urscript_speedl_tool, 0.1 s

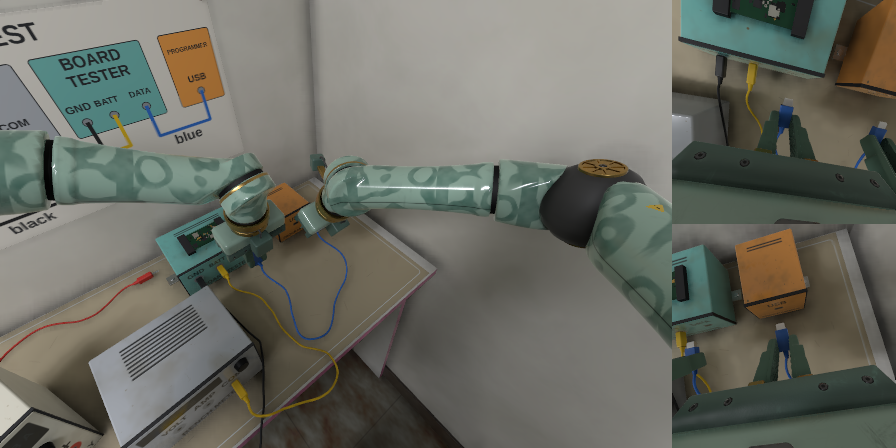R -48 472 452, -34 84 41, 76 -1 65, 16. L -156 473 367, -12 98 15, 75 -1 66, 16. Base. Head -5 46. Camera 1378, 0 72 70, 100 0 0

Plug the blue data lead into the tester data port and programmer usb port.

speedl(in_tool([-0.001, -0.003, 0.090, 0.00, 0.00, 0.00]), a=5) # right
rq_move(255) # right
speedl(in_tool([0.023, 0.008, 0.082, 0.00, 0.00, 0.00]), a=5) # left
rq_move(255) # left
set_base([0.000, 0.000, 0.00])
set_head([0.00, 0.00])
